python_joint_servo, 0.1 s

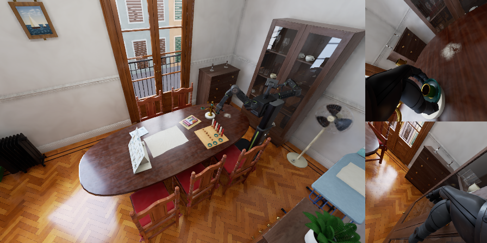R joints 59 134 -67 90 -43 61 133, 215 -645 343, 0 0 -100, 100 0 0, 81, tips 13 -10 103, 18 89 104, 3 90 105, -11 90 102, -24 88 86. L joints 140 27 142 112 -108 -49 -164, 399 409 163, 13 8 -99, -59 81 -1, 51, tips 12 -7 104, 20 -70 105, 5 -70 105, -8 -36 47, -18 -36 42. Torso joints 705. Base. Camera -795 1778 1497, 63 -41 -66, -52 -85 3
right.servo_j([1.022, 2.338, -1.177, 1.575, -0.747, 1.072, 2.327])
right.gripper.move(0.081)
right.move_thumb(0.013, -0.010, 0.103)
right.move_index(0.018, 0.089, 0.104)
right.move_middle(0.003, 0.090, 0.105)
right.move_ring(-0.011, 0.090, 0.102)
right.move_little(-0.024, 0.088, 0.086)
left.servo_j([2.450, 0.463, 2.471, 1.960, -1.894, -0.857, -2.865])
left.gripper.move(0.051)
left.move_thumb(0.012, -0.007, 0.104)
left.move_index(0.020, -0.070, 0.105)
left.move_middle(0.005, -0.070, 0.105)
left.move_ring(-0.008, -0.036, 0.047)
left.move_little(-0.018, -0.036, 0.042)
torso.move(0.705)
base.move(0.000, 0.000, 0.000)

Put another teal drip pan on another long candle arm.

left.servo_j([2.449, 0.464, 2.472, 1.959, -1.893, -0.857, -2.865])
left.gripper.move(0.050)
left.move_thumb(0.012, -0.006, 0.104)
left.move_index(0.020, -0.071, 0.105)
left.move_middle(0.005, -0.071, 0.105)
left.move_ring(-0.009, -0.035, 0.047)
